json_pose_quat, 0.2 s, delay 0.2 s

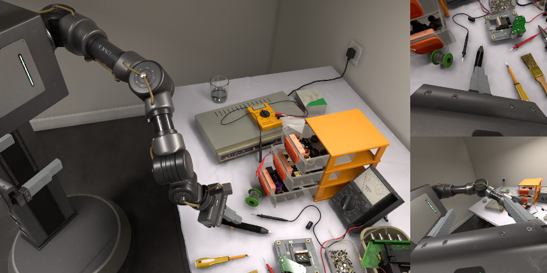R 467 -137 1205, -8 99 -7, 99 8 -7, 110. L 749 174 806, 60 36 -71, 29 -93 -22, 0. Camera 960 -313 1649, -39 60 -70, 84 54 -1
{"right": {"position": [0.467, -0.137, 1.205], "rotation": [0.517, -0.513, -0.522, -0.445], "gripper": 0.110}, "left": {"position": [0.749, 0.174, 0.806], "rotation": [0.156, -0.920, -0.101, -0.344], "gripper": 0.000}}

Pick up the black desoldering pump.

{"right": {"position": [0.467, -0.138, 1.205]}, "left": {"position": [0.760, 0.172, 0.787], "rotation": [0.190, -0.918, -0.087, -0.338]}}
